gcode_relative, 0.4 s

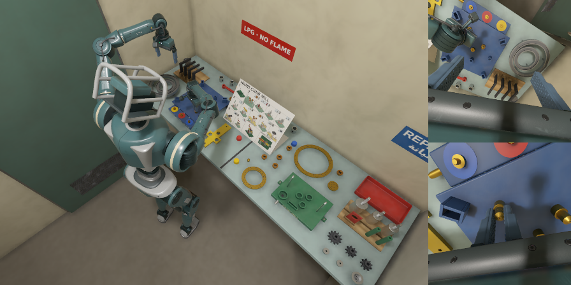R 521 73 917, 0 0 -100, 41 91 0, 15. L 503 221 1285, 0 0 -100, 0 100 0, 110. Base. Camera -346 -629 2153, 47 30 -83, 52 -85 -2

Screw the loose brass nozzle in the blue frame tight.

T1 G91 G1 X0.4 Y0.8 Z-0.2 A-0.1 B-0.2 C-50.7 S10.0
